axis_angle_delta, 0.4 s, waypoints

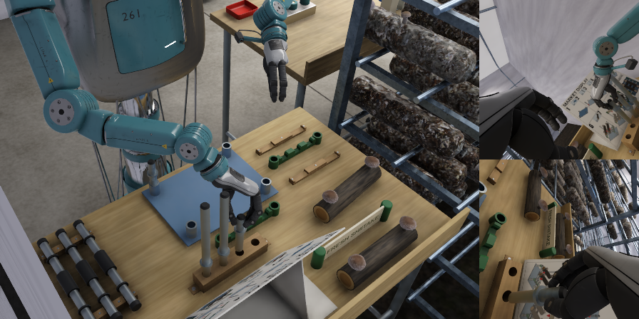R 579 -64 159, 30 -23 -93, 60 80 0, 12, tips 15 32 124, 24 60 125, 7 58 125. L 414 171 308, 46 -27 -85, -73 42 -53, 36, tips 15 -21 124, 24 -72 125, 6 -72 125. Base. Camera 1116 -538 1066, -54 46 -70, 62 78 3

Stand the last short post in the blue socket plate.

right position: -2.4 2.5 8.4; rotation: 0.08 0.05 1.00 8.0; gripper: 0.1; thumb: 0.2 1.9 -0.7; index: -0.2 -1.1 -0.4; middle: -0.1 -0.9 -0.4
left position: 0.0 0.0 0.0; gripper: 3.6; thumb: 0.0 0.1 0.0; index: 0.0 0.0 0.0
base: 0.0 0.0 0.0
